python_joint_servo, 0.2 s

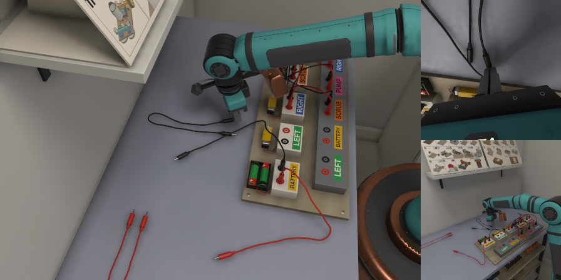R joints 12 13 97 -5 82 155, 710 -153 32, -21 -4 -98, 24 -97 -1, 2. Camera 797 588 852, -1 -63 -78, -100 1 0
arm.servo_j([0.204, 0.219, 1.684, -0.086, 1.429, 2.711])
arm.gripper.move(0.002)

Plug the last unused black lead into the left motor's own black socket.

arm.servo_j([0.232, 0.242, 1.655, -0.178, 1.412, 2.357])
arm.gripper.move(0.000)
